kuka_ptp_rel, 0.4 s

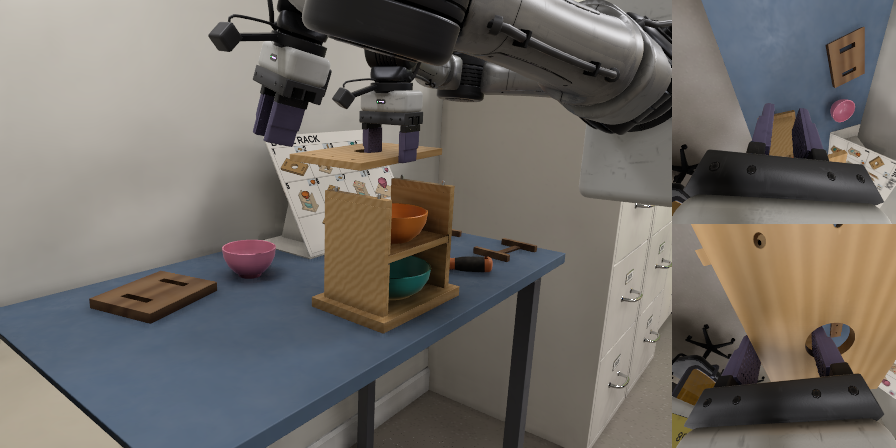R joints 91 0 -83 98 -88 99 16, 398 116 268, 0 -3 -100, 99 -12 1, 63. L joints 134 80 -119 129 88 -91 -66, 402 401 319, 27 12 -96, 90 -39 20, 26. Torso joints 332. Base. Camera -71 915 368, 57 -79 -24, -81 -59 1

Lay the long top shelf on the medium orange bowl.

R: PTP_REL {A1 -1.65, A2 -1.61, A3 -1.93, A4 6.37, A5 -1.20, A6 -1.31, A7 7.91}
R: GRIP(53.4)
